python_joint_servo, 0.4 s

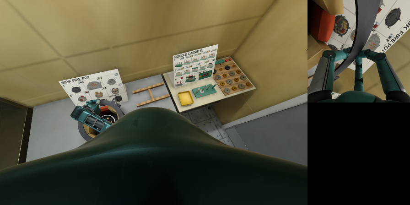R joints -62 21 81 -13 -89 45, 427 410 200, 82 22 -53, 51 16 85, 8, tips 0 -24 152, 6 3 148, -5 3 149. Torso joints 839. Base. Camera 91 1 911, 41 -1 -91, -2 -100 0
arm.servo_j([-1.088, 0.360, 1.406, -0.234, -1.561, 0.790])
arm.gripper.move(0.008)
arm.move_thumb(0.000, -0.024, 0.152)
arm.move_index(0.006, 0.003, 0.148)
arm.move_middle(-0.005, 0.003, 0.149)
torso.move(0.839)
base.move(0.000, 0.000, 0.000)

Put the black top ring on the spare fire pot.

arm.servo_j([-1.041, 0.427, 1.271, -0.140, -1.579, 0.754])
arm.gripper.move(0.010)
arm.move_thumb(0.000, 0.013, 0.127)
arm.move_index(-0.005, -0.014, 0.138)
arm.move_middle(0.008, -0.016, 0.137)
